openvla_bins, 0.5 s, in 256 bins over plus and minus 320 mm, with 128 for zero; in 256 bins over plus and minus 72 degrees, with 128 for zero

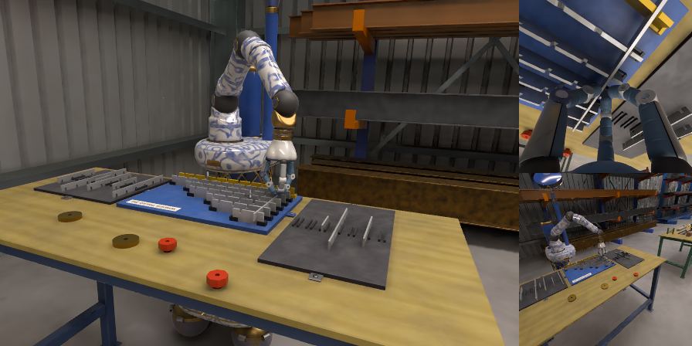R 55 50 1049, -7 98 16, 92 13 -36, 10, tips 0 -15 145, 10 7 144, -10 7 144. Base. Camera 1207, 3 -97 -23

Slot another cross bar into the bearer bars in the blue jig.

114 108 129 128 128 127 34 128 127 129 129 129 128 127 128 128 128 128 128
